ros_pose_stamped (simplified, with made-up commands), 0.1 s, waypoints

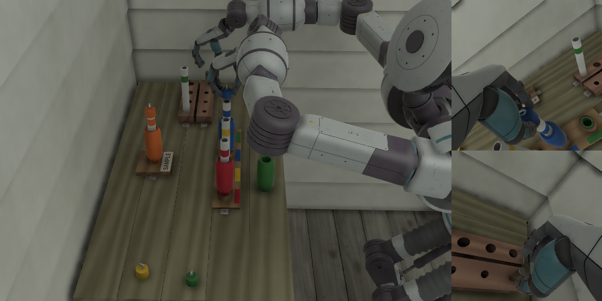R 783 -735 138, 0 0 -100, 95 -32 0, 38, tips 21 29 154, 34 87 154, 9 87 155. L 689 -295 278, 1 0 -100, -100 7 -1, 24, tips 21 -35 153, 34 -79 155, 9 -80 154. Base. Camera 626 1314 1240, 3 -80 -60, -100 -4 0
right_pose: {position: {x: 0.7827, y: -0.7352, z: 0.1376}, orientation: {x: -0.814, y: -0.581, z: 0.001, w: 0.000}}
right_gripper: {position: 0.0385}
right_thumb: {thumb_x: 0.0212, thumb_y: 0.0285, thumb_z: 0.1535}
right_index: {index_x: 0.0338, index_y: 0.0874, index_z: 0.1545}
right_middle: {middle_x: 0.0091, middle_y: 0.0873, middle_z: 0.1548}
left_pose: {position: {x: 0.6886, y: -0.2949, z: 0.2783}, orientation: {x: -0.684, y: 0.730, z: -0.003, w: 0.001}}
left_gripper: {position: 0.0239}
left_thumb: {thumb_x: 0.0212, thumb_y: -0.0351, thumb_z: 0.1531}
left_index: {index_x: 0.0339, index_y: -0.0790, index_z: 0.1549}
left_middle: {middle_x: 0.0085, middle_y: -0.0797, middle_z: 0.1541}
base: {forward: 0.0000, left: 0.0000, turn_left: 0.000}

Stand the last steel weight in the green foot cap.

right_pose: {position: {x: 0.7851, y: -0.7425, z: 0.1245}, orientation: {x: -0.816, y: -0.578, z: 0.000, w: 0.000}}
right_gripper: {position: 0.0388}
right_thumb: {thumb_x: 0.0213, thumb_y: 0.0286, thumb_z: 0.1535}
right_index: {index_x: 0.0341, index_y: 0.0881, index_z: 0.1545}
right_middle: {middle_x: 0.0092, middle_y: 0.0878, middle_z: 0.1549}
left_pose: {position: {x: 0.6885, y: -0.2945, z: 0.2784}, orientation: {x: -0.683, y: 0.730, z: -0.003, w: 0.001}}
left_gripper: {position: 0.0092}
left_thumb: {thumb_x: 0.0250, thumb_y: -0.0603, thumb_z: 0.1456}
left_index: {index_x: 0.0315, index_y: -0.0653, index_z: 0.1507}
left_middle: {middle_x: 0.0085, middle_y: -0.0696, middle_z: 0.1501}
base: {forward: 0.0009, left: 0.0000, turn_left: 0.000}
